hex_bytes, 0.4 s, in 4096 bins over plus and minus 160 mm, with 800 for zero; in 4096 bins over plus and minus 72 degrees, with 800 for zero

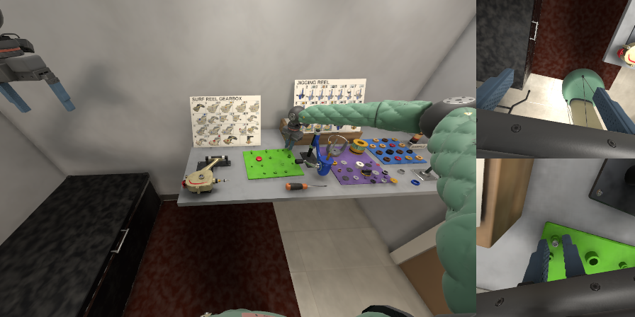R 303 591 779, 0 100 0, 59 0 -81, 19. L -535 192 438, 0 100 0, 100 0 7, 110. Base. Head -4 41. Camera 1425, 0 66 75, 100 0 0

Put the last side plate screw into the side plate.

800800800800800800FEE800800800800800800000800800800800800
